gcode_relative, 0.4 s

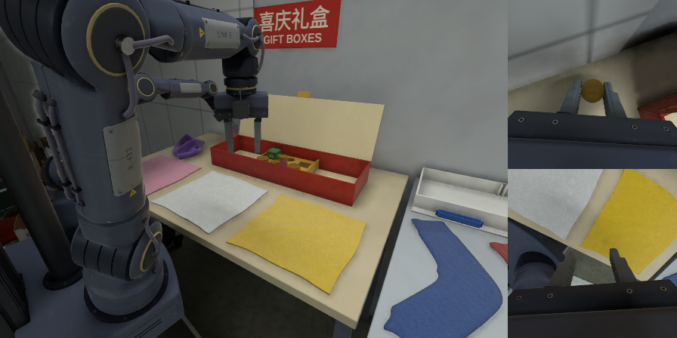R 358 -200 223, 0 0 -100, 70 -72 0, 50. L 754 314 78, 51 -13 -85, -25 -97 0, 31. Base. Camera -6 -614 433, 62 65 -44, 72 -70 -3

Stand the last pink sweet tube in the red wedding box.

T2 G91 G1 X-39.2 Y1.5 Z51.0 A0.0 B0.0 C0.0 S22.7
